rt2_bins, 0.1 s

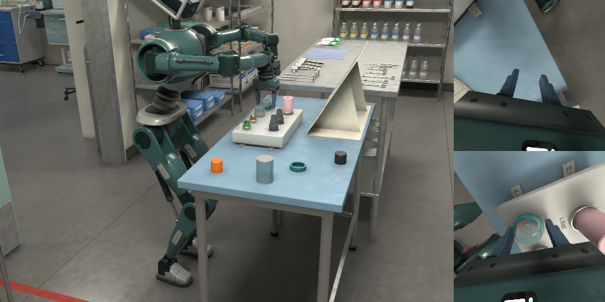R 414 77 79, 0 0 -100, 99 -11 0, 64. L 360 318 115, 0 -1 -100, -71 71 -1, 43. Base. Camera 1050 -1914 728, -36 85 -38, 93 38 -3

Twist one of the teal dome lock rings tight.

0 128 128 128 128 129 170 107 128 128 128 128 128 128 155 128 128 128
